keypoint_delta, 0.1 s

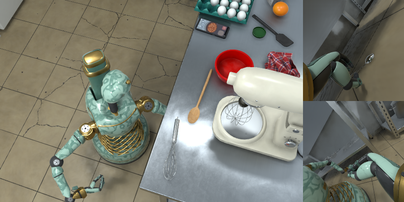R -346 1863 449, 39 5 92, 89 26 -39, 0, tips 12 35 104, 18 42 105, 3 41 105. L 173 2233 724, 27 96 -5, -78 24 58, 10, tips 15 -23 90, 14 -55 92, 5 -37 62. Camera 2273, -3 90 44, 100 3 0

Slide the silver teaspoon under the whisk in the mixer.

R500500500500500500500500500t500503499i499497498m500499500 L525503503502499497496501503t499501500i499500500m500501501
